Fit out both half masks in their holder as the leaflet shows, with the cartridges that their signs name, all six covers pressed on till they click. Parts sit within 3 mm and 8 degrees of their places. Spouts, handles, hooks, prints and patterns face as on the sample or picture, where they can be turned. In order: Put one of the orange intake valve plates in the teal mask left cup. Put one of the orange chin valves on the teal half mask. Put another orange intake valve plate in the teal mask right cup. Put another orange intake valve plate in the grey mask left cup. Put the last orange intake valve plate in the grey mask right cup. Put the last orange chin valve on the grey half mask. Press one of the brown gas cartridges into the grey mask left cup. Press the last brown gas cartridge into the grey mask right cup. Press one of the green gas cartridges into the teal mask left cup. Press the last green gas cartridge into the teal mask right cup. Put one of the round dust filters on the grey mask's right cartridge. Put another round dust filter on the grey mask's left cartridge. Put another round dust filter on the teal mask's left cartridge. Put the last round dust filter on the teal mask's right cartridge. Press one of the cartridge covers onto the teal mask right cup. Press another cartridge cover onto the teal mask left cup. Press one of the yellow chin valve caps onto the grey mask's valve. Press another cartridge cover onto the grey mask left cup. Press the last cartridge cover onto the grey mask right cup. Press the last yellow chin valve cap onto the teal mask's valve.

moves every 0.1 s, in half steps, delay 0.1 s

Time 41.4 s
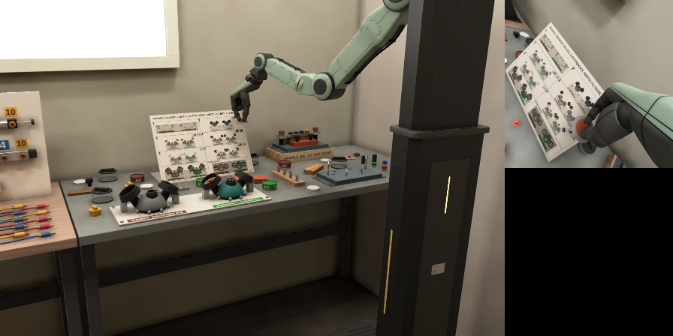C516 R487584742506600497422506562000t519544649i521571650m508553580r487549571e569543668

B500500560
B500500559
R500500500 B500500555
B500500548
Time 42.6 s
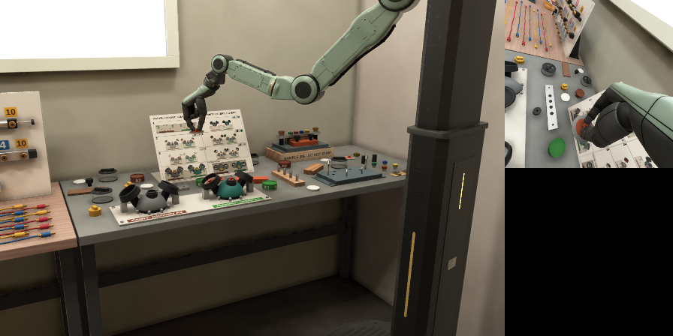C516 R447584689506600499405506532000t519544649i521571650m508553580r487549571e548543646

B525501538
R496502499 B530501546
B533502551
B537502556
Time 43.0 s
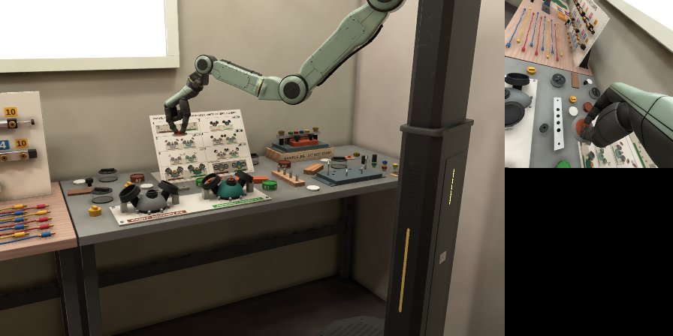C516 R433584678506600500403506523000t519544649i521571650m508553580r487549571e536543645

B539502559
B541502562
R498500498 B541503564
B541503563
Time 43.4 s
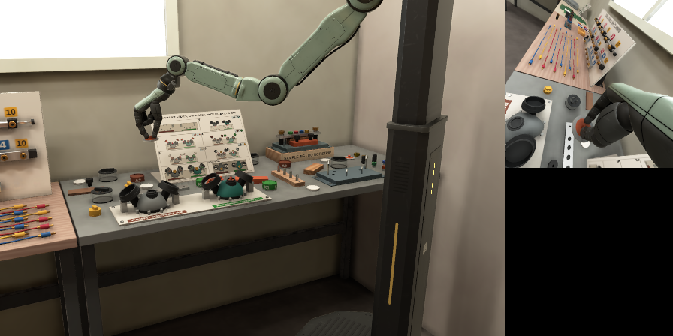C516 R407584652506600501400506503000t519544649i521571650m508553580r487549571e517543641

B540502559
B538502555
R502500502 B534502553
B530502547
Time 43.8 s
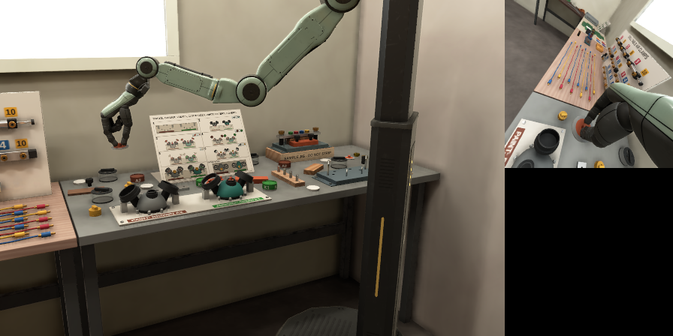C516 R388584623506600502401506484000t519544649i521571650m508553580r487549571e498543633

B526501538
Rt502506498m500500499r500501499 B520501529
R501498503 B514501522
B509501514
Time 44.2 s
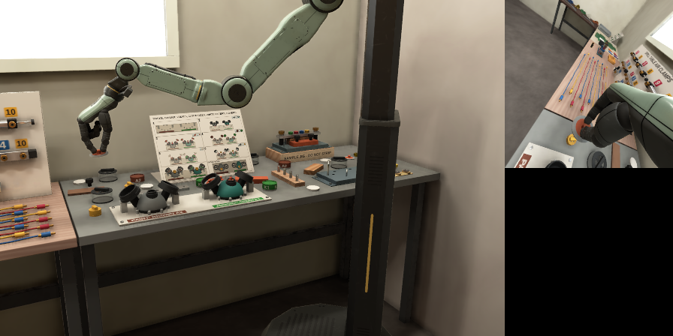C516 R379584602506600503404506472000t519544649i521571650m508553580r487550570e487543625

R503496503
hold
hold
hold
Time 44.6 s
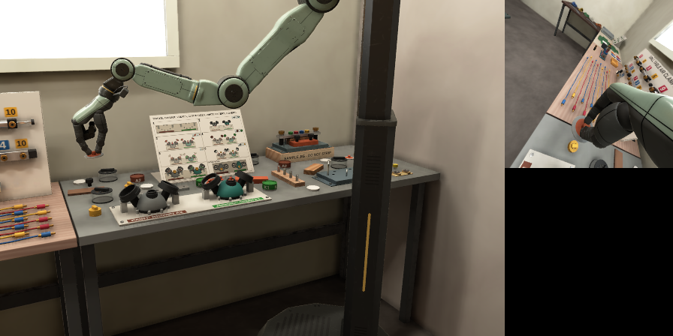C516 R377584599506600503405506470000t520544649i521571650m508553579r487550570e484543624

hold
hold
R500502500
R502508501e500508500
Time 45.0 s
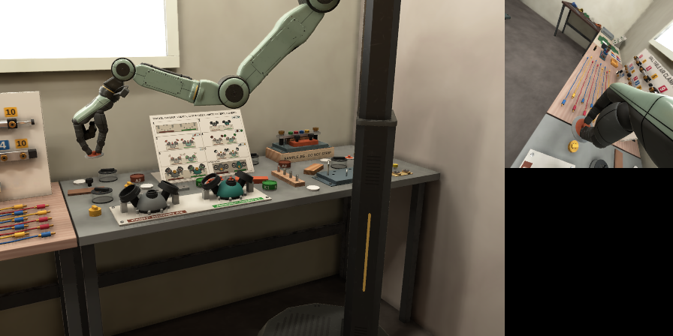C516 R377584598505600503405506469000t520544649i521571650m508553579r487550570e485543624

R502518501e500520500
R500532500e500532500
R498542499e500538500
R498552499e502542501
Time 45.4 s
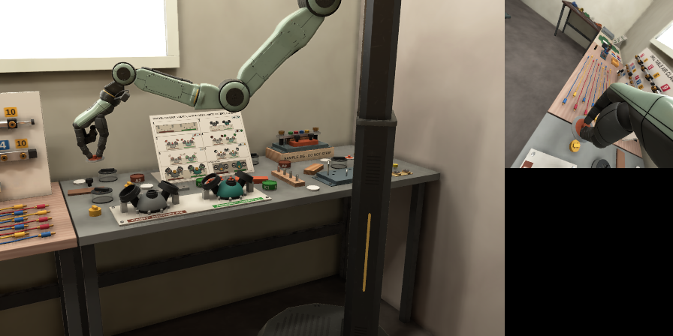C516 R378588598505600503405506469000t520544649i521571650m508553579r487550570e485547624

R500546500e502542501
R502538501e500540500
R500536500e500540500
R499538502e500540500
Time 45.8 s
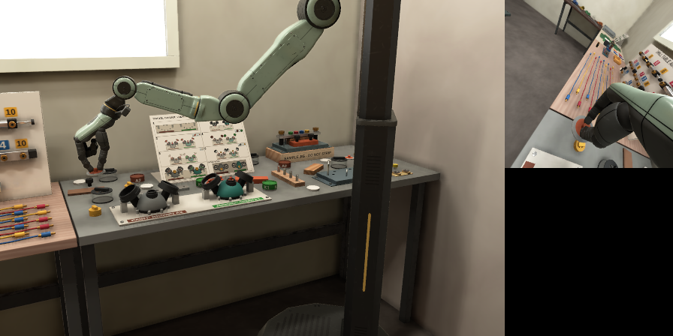C516 R377599598505600503405506469000t520544649i521571650m508553579r487550570e485556624

R499538502e500540500
R499540502e500540500
R500540500e500540500
R500538500e500540500
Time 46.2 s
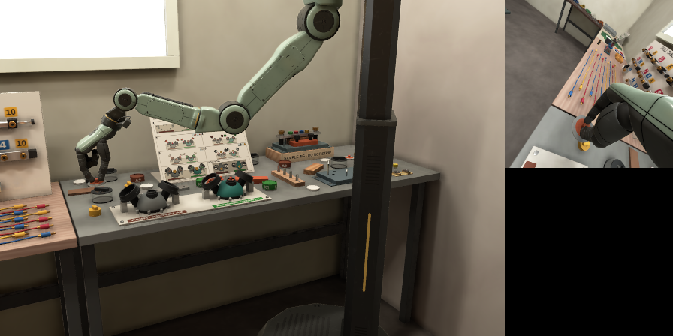C516 R377608599505600503405506469000t520544649i521571650m508553579r487550570e485565624

R501538498e501540498
R501540498e501540498
R501540498e500540500
R500538500e500540500
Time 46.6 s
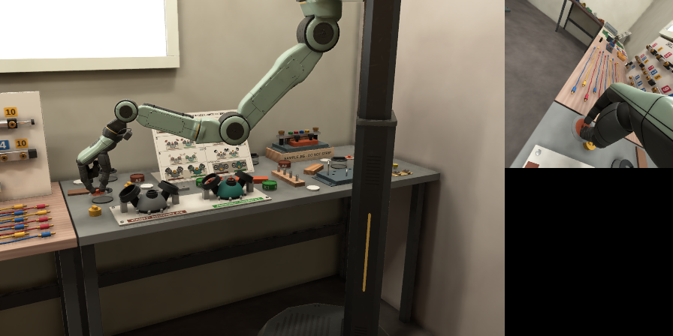C516 R377617598505600503405506469000t520544649i521571650m508553579r487550570e485574624

R500534500e500540500
R500524500e498536499
R500510500e498520499
hold
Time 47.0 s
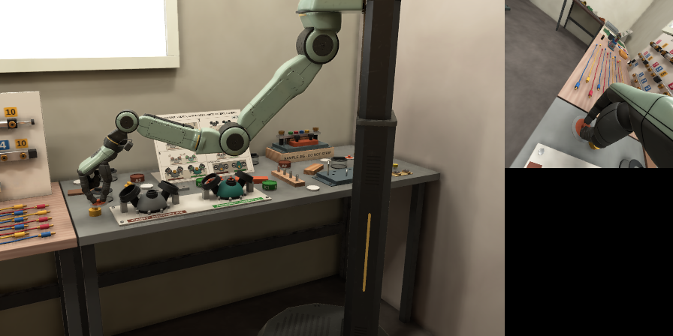C516 R377624598505600503405506469000t520544649i521571650m508553579r487550570e485583624

hold
R502502501
Rt501505499
hold
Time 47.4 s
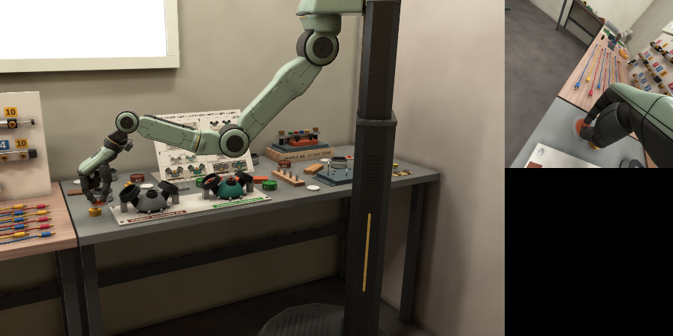C516 R378624598505600503405506469000t520544649i521571650m508553579r487550570e485583624

E490499
E468497
E438494
E407491
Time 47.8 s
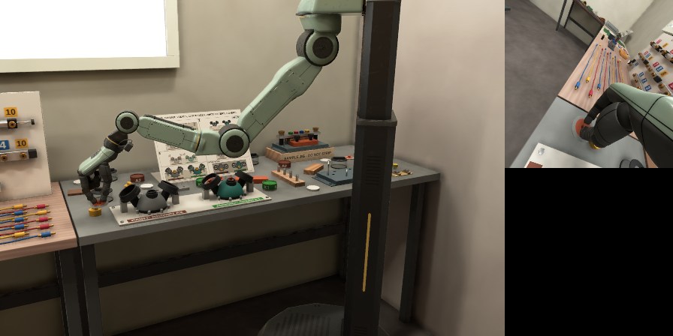C516 R378624598505600503405506469000t520543649i522571650m508553579r487550570e485583624

E379488
E360486
E350485
E351485
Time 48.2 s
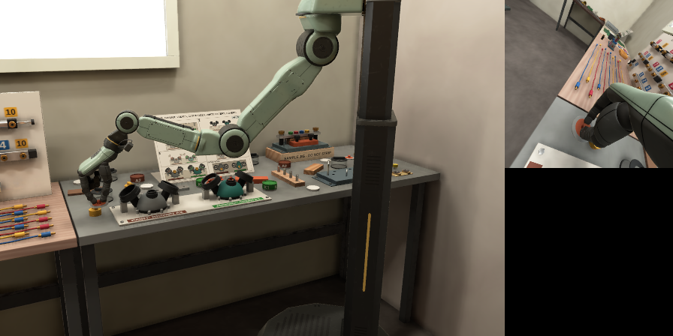C516 R377624598505600503405506469000t520543649i522571650m508553579r487550570e485583624

E363486
E384489
E414492
E448495
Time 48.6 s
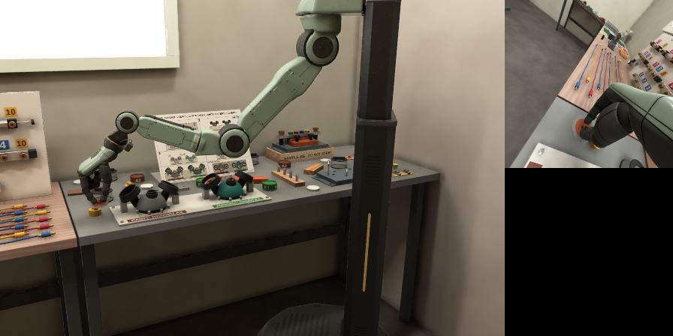C516 R377624598505600503405506469000t520543649i522571650m508553579r487550570e485583624

R500500503
hold
hold
hold
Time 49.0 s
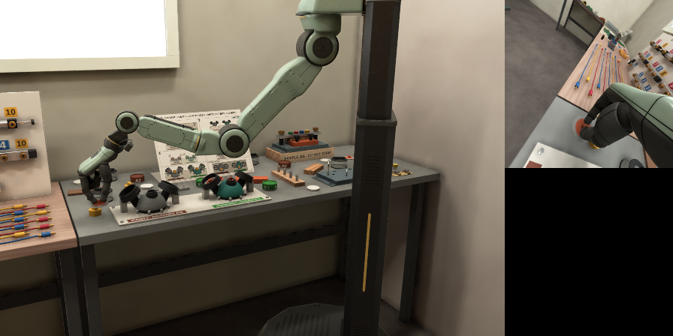C516 R377624599505600503405506469000t520543649i522571650m508553579r487550570e485584624

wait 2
R502490501
R505482504501502498500
R509478512503506492500
R514478518508510486500
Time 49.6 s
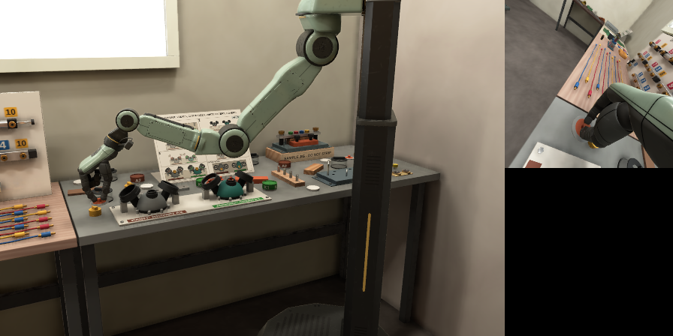C516 R378622599506600504405507470000t520543649i522571650m508553579r487550570e484583624

R514480524513512480500
R514484524514514475500
R516484525514516475500
R518484526516516477500
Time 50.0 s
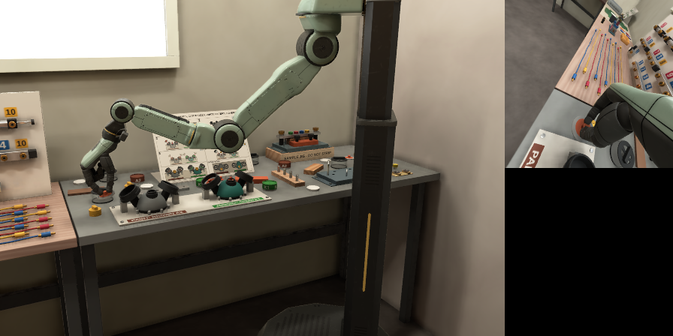C516 R382618604520597510405522480000t520543649i522571650m508553579r487550570e480578623

R518484526518516476500
R519486525519516479500
R520490526516512482500
R522496524513508487500
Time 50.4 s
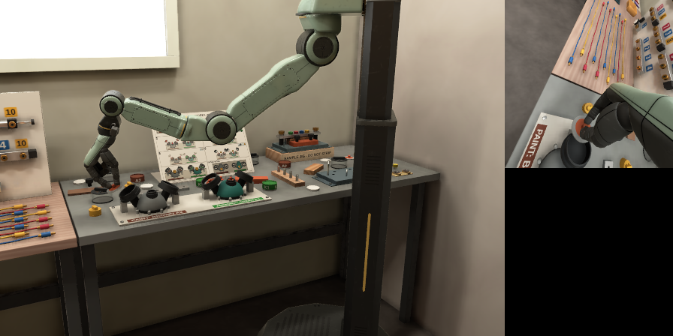C516 R387615610538591518408540496000t520543649i522571650m508553579r487550570e474571621

R518504519506504492500
R515512514
hold
hold
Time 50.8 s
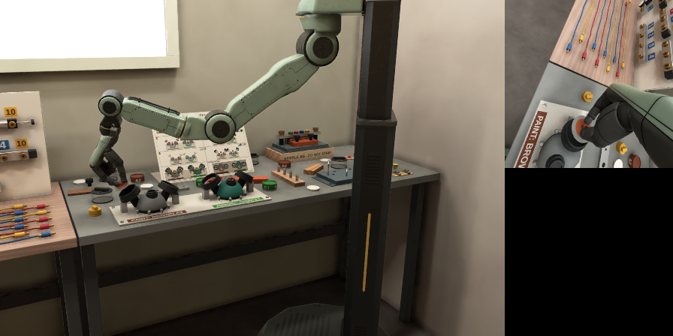C516 R391615615545587522411546502000t520543649i522571650m508553579r487550570e474571621

R500500500
hold
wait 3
R500500503
R500500500
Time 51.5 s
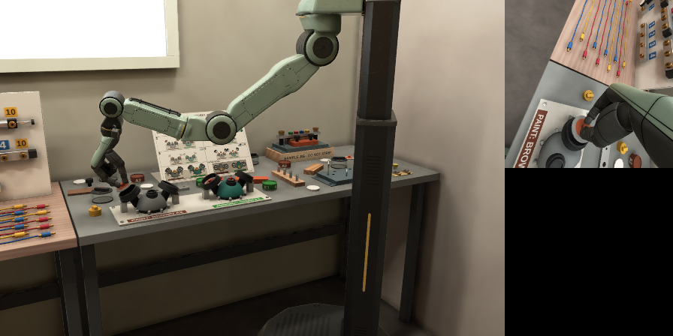C516 R391616615545587522411546502000t520543649i522571650m508553579r487550570e474572621

R500500500t500506498
hold
hold
R503504502
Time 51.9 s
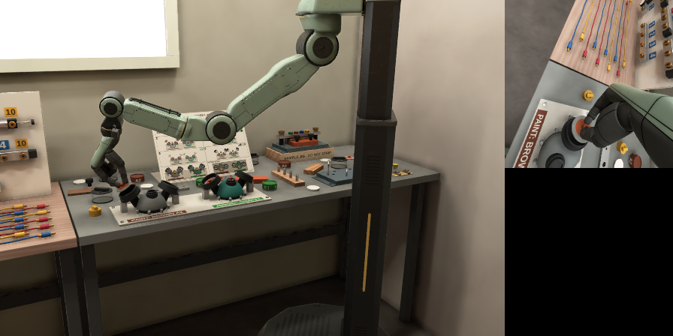C516 R391616615545587522411546502000t519543649i522571650m508553579r487550570e474572621

R508510503
R509514505500502500500
R509514505
R508514503
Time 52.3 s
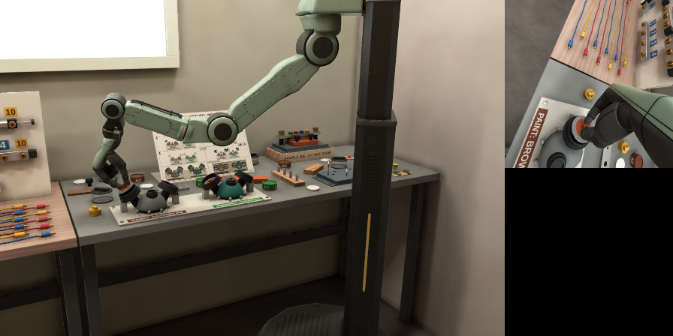C516 R392618616545587522411546502000t519543649i522571650m508553579r487550570e475574622

R508514503
R508514503
R509516505
R506514505
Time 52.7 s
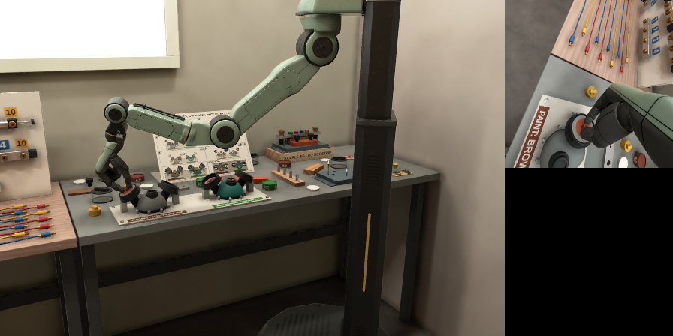C516 R394621617545587521411546502000t519543649i522571650m508553579r487550570e477576622

R505510504
R504506501
hold
R500500500
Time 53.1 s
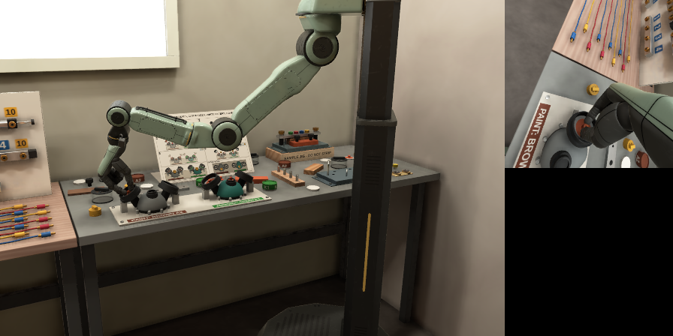C516 R396623618545587521411546502000t519543649i522571650m508553579r487550570e479578623

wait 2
Rt501503499i501497499
R500498500t501500500i500499500
Rt500499500i500501500
hold
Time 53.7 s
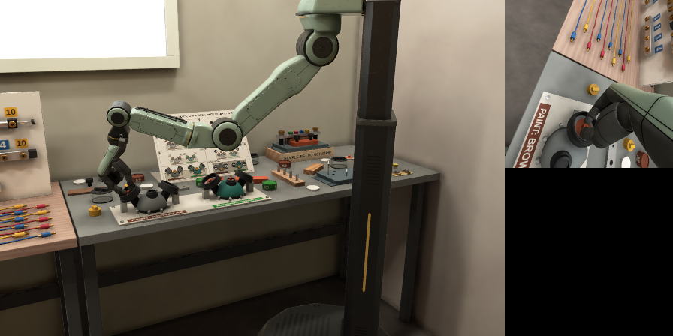C516 R396623618545587521411546502000t519543649i522571650m508553579r487550570e479578623

R498498499t500499500i500501500
R498496499t500499500i500502500
R494488498t500497500i499503500
R490476497t500499500i500501500m500500501r500500501
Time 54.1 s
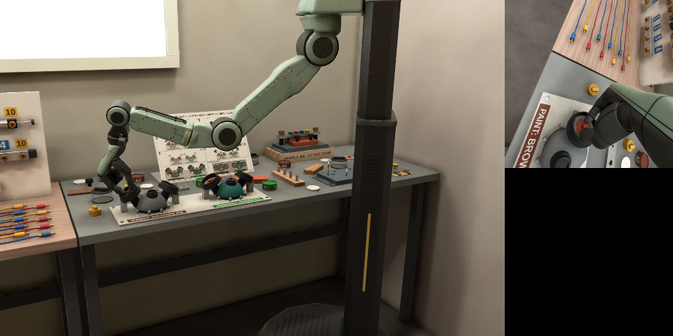C516 R395623617545587521411546502003t519541649i522573650m508553579r487550570e479577623

R493464512t500495500i499504500m500501504r500499505
R503458535502500501500t500495500i499504500m500501505r500499506
R518462562503504502500i499503500m499501505r500499506
R534470580503506502500r500499505
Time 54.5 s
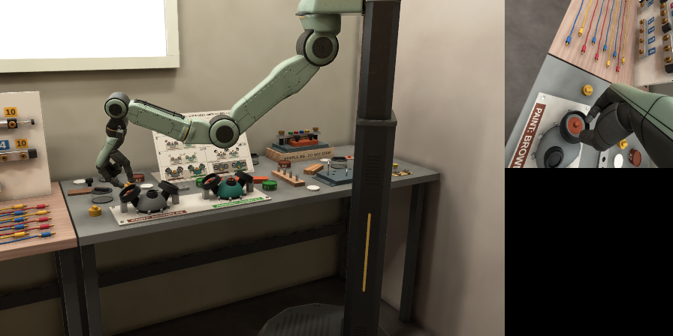C516 R394616621544587522411545503010t519537649i521577650m508554582r487549574e477576624

R545480588503508502500m500500503
R551484591505512504500
R556488591508516506500m500500502r500500501
R558490588509518507500m500500502
